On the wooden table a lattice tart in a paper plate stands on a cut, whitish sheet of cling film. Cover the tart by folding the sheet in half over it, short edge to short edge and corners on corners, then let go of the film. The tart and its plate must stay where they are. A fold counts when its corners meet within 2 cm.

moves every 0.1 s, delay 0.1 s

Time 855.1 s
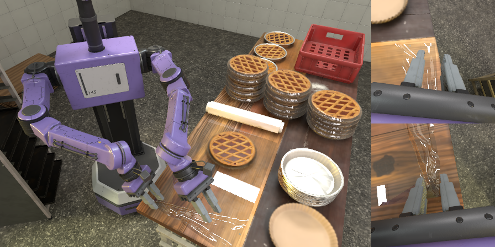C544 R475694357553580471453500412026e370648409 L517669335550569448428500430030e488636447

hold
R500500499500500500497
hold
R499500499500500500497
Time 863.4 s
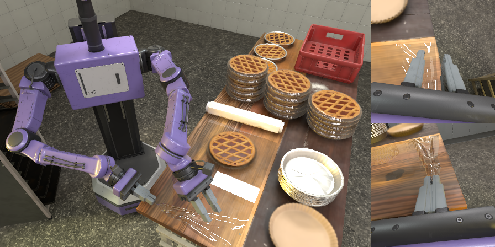C544 R472693359585523453452499412002e346680412 L517669335550569448428500430030e488636447

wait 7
R502502503502499502500
R502497504503498502500
R502485508
R501471512
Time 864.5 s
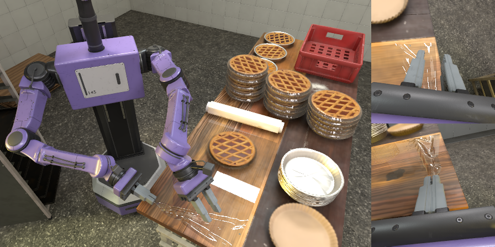C544 R473693360586525455453500412002e345677410 L517669335550569448428500430030e488636447

R499463517
R497463520
R495466523
R493468526 L500500500
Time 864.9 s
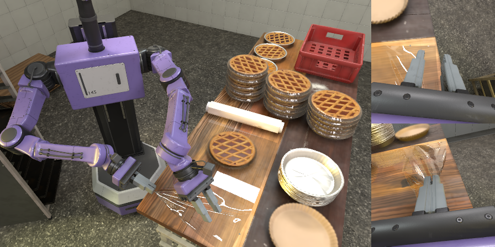C544 R472681366586525455453501411002e343671408 L517669335550569448428500430030e488636447

R491471528
R490473530
R489478529
R489482527
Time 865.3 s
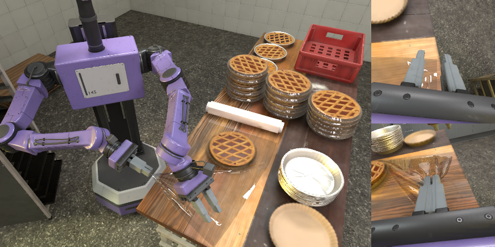C544 R469671376586525455453501412002e338667408 L517669335550569448428500430030e488636447

R490487523
R492491518
R495495511
hold
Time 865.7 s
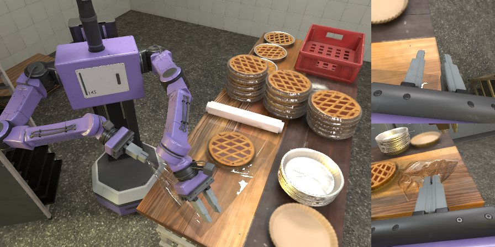C544 R466666384586525455454501411002e335666408 L517669335550569448428500430030e488636447

hold
hold
hold
hold
